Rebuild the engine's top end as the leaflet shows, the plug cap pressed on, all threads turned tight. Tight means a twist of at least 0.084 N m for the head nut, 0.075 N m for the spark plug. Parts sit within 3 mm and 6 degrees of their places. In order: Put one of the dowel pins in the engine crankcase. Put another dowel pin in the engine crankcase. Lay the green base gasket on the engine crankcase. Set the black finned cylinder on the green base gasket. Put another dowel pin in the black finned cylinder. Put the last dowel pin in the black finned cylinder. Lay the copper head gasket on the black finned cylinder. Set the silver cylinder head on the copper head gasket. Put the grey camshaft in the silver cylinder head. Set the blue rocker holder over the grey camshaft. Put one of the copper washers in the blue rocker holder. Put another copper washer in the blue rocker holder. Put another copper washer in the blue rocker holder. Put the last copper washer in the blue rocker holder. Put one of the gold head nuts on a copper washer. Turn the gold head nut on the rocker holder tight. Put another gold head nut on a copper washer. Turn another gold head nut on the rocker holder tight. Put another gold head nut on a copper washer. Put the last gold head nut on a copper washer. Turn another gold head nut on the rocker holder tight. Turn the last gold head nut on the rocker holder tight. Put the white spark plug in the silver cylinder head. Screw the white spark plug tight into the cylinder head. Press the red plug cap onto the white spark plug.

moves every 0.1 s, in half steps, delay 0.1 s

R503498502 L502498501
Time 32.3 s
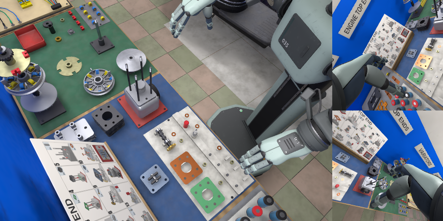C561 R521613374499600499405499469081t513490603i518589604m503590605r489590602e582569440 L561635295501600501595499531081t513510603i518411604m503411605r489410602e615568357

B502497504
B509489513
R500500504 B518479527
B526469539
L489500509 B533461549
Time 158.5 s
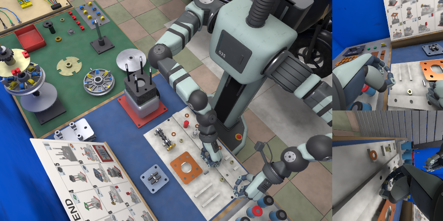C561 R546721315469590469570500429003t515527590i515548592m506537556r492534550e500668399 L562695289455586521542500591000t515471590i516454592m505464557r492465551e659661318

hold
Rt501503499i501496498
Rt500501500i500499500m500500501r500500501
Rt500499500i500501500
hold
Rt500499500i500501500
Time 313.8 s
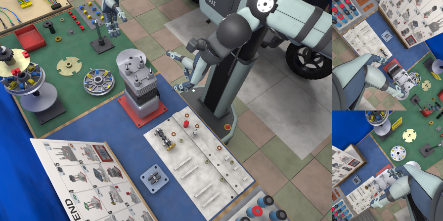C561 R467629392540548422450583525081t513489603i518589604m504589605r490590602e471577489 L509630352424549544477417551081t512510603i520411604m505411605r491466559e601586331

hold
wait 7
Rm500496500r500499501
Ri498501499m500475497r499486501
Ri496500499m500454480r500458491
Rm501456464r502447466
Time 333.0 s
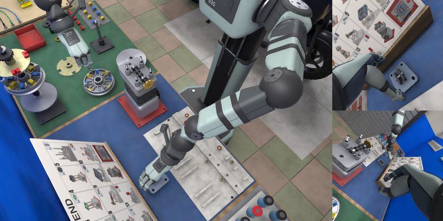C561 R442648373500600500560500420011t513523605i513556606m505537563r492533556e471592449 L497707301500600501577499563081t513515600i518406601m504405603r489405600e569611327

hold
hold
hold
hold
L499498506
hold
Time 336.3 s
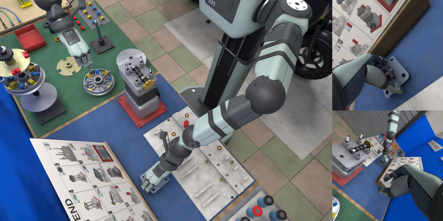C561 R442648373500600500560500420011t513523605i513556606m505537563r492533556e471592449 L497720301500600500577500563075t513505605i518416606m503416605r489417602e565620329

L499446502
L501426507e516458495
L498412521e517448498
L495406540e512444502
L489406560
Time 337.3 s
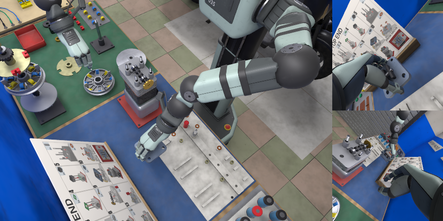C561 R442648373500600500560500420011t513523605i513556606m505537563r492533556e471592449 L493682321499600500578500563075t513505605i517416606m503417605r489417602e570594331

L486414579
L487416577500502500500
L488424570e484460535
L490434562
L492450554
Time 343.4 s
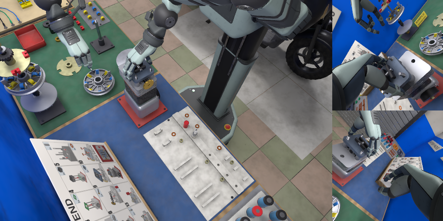C561 R442648373500600500560500420011t513523605i513556606m505537563r492533556e471592449 L482662379500600499581500559081t513509603i518411604m504411605r489411602e546574364

Lt500501500m500499500
hold
L504490502
L503474499
L503460499
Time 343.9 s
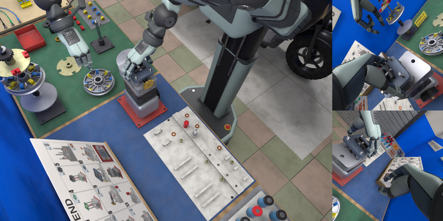C561 R442648373500600500560500420011t513523605i513556606m505537563r492533556e471592449 L482661379500600499581500559081t513512603i518410604m504409605r489409601e546574364

L504458502
L504468502
L503484499
hold
hold
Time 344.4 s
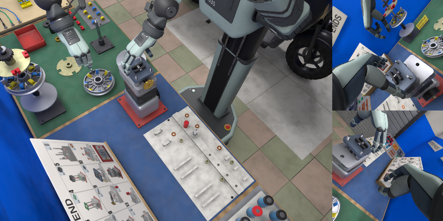C561 R442648373500600500560500420011t513523605i513556606m505537563r492533556e471592449 L482653379500600499581500559081t513512603i518410604m504409605r489409601e550570364

hold
Lm500501500
Li498500500m500513500r500507502
Lt500499500i497501500m500540488r501533498
Li496501500m501550468r502554476
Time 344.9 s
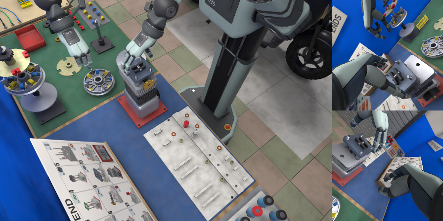C561 R442648373500600500560500420011t513523605i513556606m505537563r492533556e471592449 L482653379500600499581500559081t513512603i517410604m504413605r489410602e550570364

Li497501500m502536461r502546458
Li498500500m501515473r502524461
Lr501505477
Lm500501494
Lr500500496
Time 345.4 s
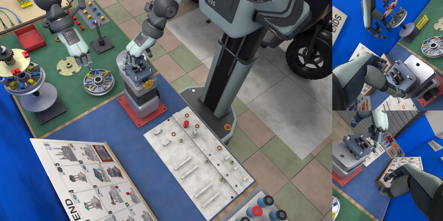C561 R442648373500600500560500420011t513523605i513556606m505537563r492533556e471592449 L482653379500600499581500559061t513511603i513411604m505463566r491467560e550570364

hold
hold
hold
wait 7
L516494486502512501500t500492502i500502501
L533488472502524501500t500489499i500505502
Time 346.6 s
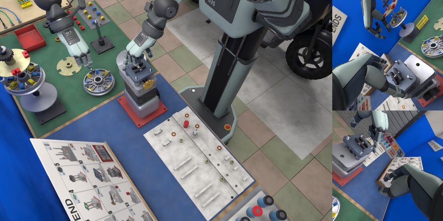C561 R442648373500600500560500420011t513523605i513556606m505537563r492533556e471592449 L482653379500600499581500558061t513511603i513411604m505463562r492467556e550570364

L541484465500530500500t500487493i500508500e560504432
L538486466500530500500t500488488i500510495
L531492471500526500500t500490488i499510490
L525496477500522500500t501490493i500509488
L524498481500520500500t501490497i500509491
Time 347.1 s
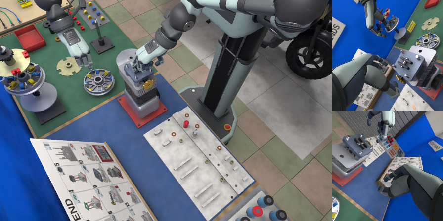C561 R442648373500600500560500420011t513523605i513556606m505537563r492533556e471592449 L491650370500600499593500536034t512491592i513426598m505463562r492467556e565571349

L524502481500518500500t501491499i501509495
L525508477500520500500i501510498
L529512475500522500500t500495499i500502499r500499499
L533514472500524500500t500501500i500501500
L534518470500526500500t501500500i500502500
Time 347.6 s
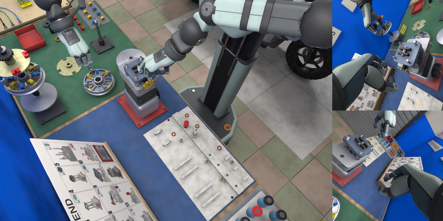C561 R442648373500600500560500420011t513523605i513556606m505537563r492533556e471592449 L497652364500600500599500517018t513480590i514437591m505463562r491466556e577575340

L532518474500526500500t500501499i501505499
L531516475501526498500t501493498i502511497m500500497r500500498
L529516475501526498500t500499500i500501500m500500501r500500501
L529518475500524500500t500501501m500500501r500500501
L524524479500520500500i499496502
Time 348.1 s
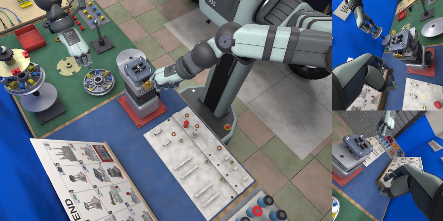C561 R442648373500600500560500420011t513523605i513556606m505537563r492533556e471592449 L505657356500600500600500492013t514478590i515443590m505463561r492466555e590584331

L519532485500516500500e515536483
L515554488500512500500
L515574488500512500500
L516590486498514499500
L517600484498514499500
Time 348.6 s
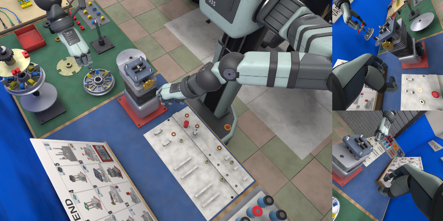C561 R442648373500600500560500420011t513523605i513556606m505537563r492533556e471593449 L510671351500600501598500478017t514481591i514440592m505463562r491466556e595594327

L519602485500514500500
L521602486500514500500
L521600486500514500500e485556490
L518596487500514500500e484556492
L514580489500512500500
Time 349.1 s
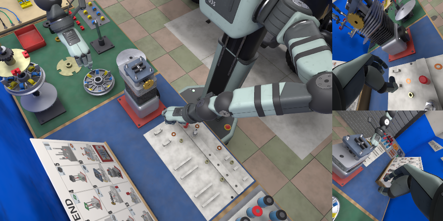C561 R442648373500600500560500420011t513523605i513556606m505537563r492533556e471592449 L515699347501600501594500465017t514481591i514440592m505463562r491466556e593608323

L510560494499510502500
L505532498
hold
hold
hold
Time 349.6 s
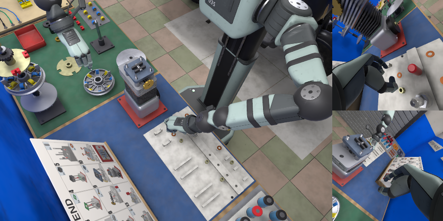C561 R442648373500600500560500420011t513523605i513556606m505537563r492533556e471593449 L516710345500600501592500460017t514481591i514440592m505463562r491466556e590615322

hold
hold
L499498502
L498498504
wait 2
L501498503
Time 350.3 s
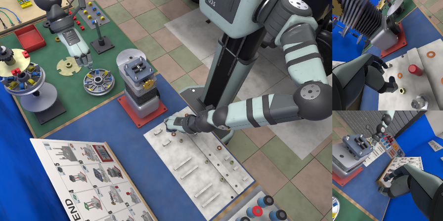C561 R442648373500600500560500420011t513523605i513556606m505537563r492533556e471593449 L516710345500600501592500460017t514481591i514440592m505463562r491466556e590615322

hold
L498510504
L498532504
L498546504
L498546504
L498540504
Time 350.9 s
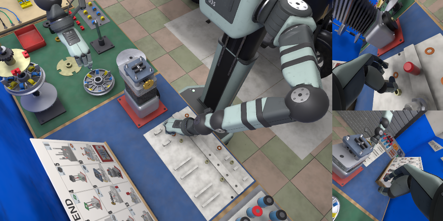C561 R442648373500600500560500420011t513523605i513556606m505537563r492533556e471593449 L515717346500600501592500460017t514481591i514440592m505463562r491466556e587619323

L500532504
L501520503
L501508503
hold
Li500499501
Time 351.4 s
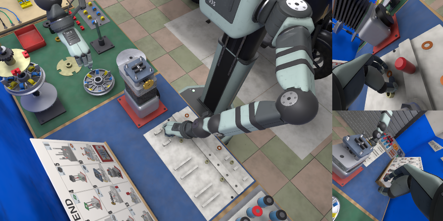C561 R442648373500600500560500420011t513523605i513556606m505537563r492533556e471592449 L515723346499600501592501460016t514481590i514441591m505463562r491466556e584623323

hold
Lt500496500i500503501
L504502502t500495500i500504501
Li500504501
Li501505500
Lt501498500i501505500
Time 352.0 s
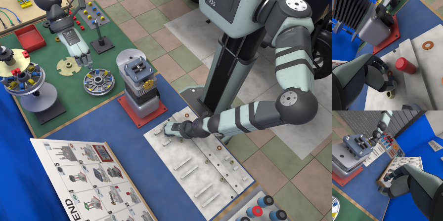C561 R442648373500600500560500420011t513523605i513556606m505537563r492533556e471593449 L515723346499600501592501460010t514477590i514445591m505463562r491466556e584623323

hold
Lt500498500i500504501
Lt500501500i499500500
Lt500499499i500502499m500500499r500500499
Lt500497498i500503498m500500497r500500497
L504496502
L504486502m500500497
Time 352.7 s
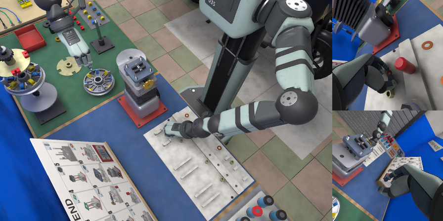C561 R442648373500600500560500420011t513523605i513556606m505537563r492533556e471593449 L515723346499600501592501460007t514475590i515449591m505463561r491466554e584623323

L502484501i501504499m500500497r500500498
Lr500500498
L501496503
Lm500500497r500500498
hold
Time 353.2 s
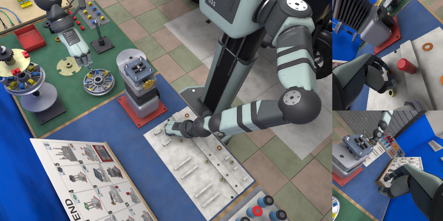C561 R442648373500600500560500420011t513523605i513556606m505537563r492533556e471593449 L515721346500600501592500460006t514475590i515449592m505463557r492466551e585622323

L501490503
L501476503r500499498
L500456504
L495436509e522468498
L491416513
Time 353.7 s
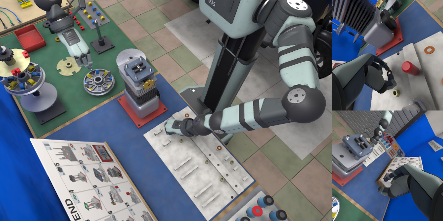C561 R442648373500600500560500420011t513523605i513556606m505537563r492533556e471593449 L515716346500600501592500460006t514475590i515449592m505463554r491465548e586618323

R503498504 L488402519
L486396522
L485396524
L486396522
L486396522t501497499i501505498m500499500
